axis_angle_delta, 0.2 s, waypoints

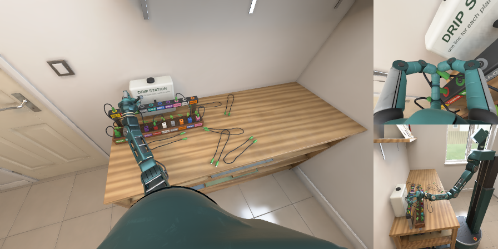R 771 170 233, 98 4 -19, -19 -4 -98, 7, tips 0 -8 133, 12 7 137, -12 7 137. Base. Camera 106 -18 708, 62 -15 -77, -24 -97 0

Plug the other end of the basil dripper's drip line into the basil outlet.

position: 1.1 0.1 -0.5; rotation: -0.12 0.67 -0.73 1.8; gripper: 0.0; thumb: 0.0 0.6 -0.5; index: -2.0 -1.1 -1.6; middle: 1.9 -1.1 -1.5
base: 0.0 0.0 0.0
